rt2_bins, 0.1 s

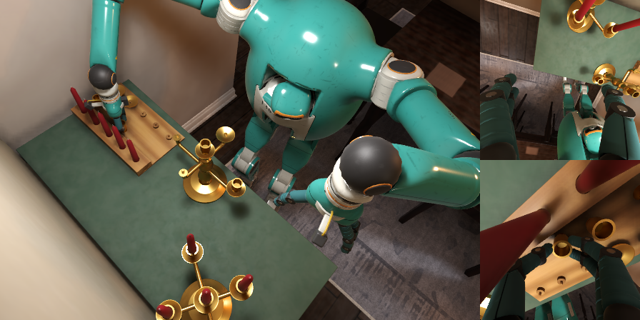R 374 -471 53, 0 0 -100, -68 -73 0, 21, tips 0 -18 145, 12 20 146, -12 20 146. L 489 208 442, 0 0 -100, 0 -100 0, 126, tips 0 75 145, 12 -74 147, -12 -74 147. Base. Camera 746 138 1014, -44 -17 -88, -52 85 10

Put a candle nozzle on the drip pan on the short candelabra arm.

0 128 128 128 128 128 128 243 128 128 128 128 128 128 128 128 128 128 128 128 128 128 128 0 128 128 128 128 128 128 128 128 128 128 128 128
